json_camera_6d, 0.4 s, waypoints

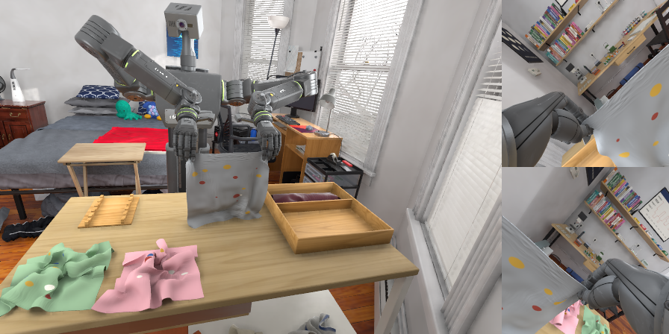R -174 -27 720, -5 100 6, 24 7 -97, 0, tips 14 41 103, 19 46 107, 4 37 103, -11 38 102, -24 40 92. L 46 -32 782, 3 100 9, -26 -8 96, 0, tips 11 -38 104, 19 -41 105, 3 -39 105, -11 -38 102, -23 -40 92. Base. Camera 499, 8 -93 -37
{"right": {"position": [-0.174, -0.027, 0.720], "rotation": [0.970, 0.031, 0.241, 0.239, 0.071, -0.968], "gripper": 0.000, "thumb": [0.014, 0.041, 0.103], "index": [0.019, 0.046, 0.107], "middle": [0.004, 0.037, 0.103], "ring": [-0.011, 0.038, 0.102], "little": [-0.024, 0.040, 0.092]}, "left": {"position": [0.046, -0.032, 0.782], "rotation": [-0.965, 0.055, -0.255, -0.259, -0.078, 0.963], "gripper": 0.000, "thumb": [0.011, -0.038, 0.104], "index": [0.019, -0.041, 0.105], "middle": [0.003, -0.039, 0.105], "ring": [-0.011, -0.038, 0.102], "little": [-0.023, -0.040, 0.092]}, "base": [0.000, 0.000, 0.000]}

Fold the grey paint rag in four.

{"right": {"position": [-0.169, 0.017, 0.703], "rotation": [0.971, 0.027, 0.239, 0.238, 0.040, -0.970], "gripper": 0.000, "thumb": [0.019, 0.075, 0.078], "index": [0.014, 0.017, 0.091], "middle": [0.004, 0.029, 0.099], "ring": [-0.010, 0.038, 0.102], "little": [-0.024, 0.040, 0.092]}, "left": {"position": [0.052, 0.012, 0.764], "rotation": [-0.965, 0.054, -0.257, -0.260, -0.045, 0.965], "gripper": 0.000, "thumb": [0.019, -0.074, 0.077], "index": [0.014, -0.018, 0.092], "middle": [0.005, -0.027, 0.098], "ring": [-0.011, -0.038, 0.102], "little": [-0.023, -0.040, 0.092]}, "base": [0.000, 0.000, 0.000]}
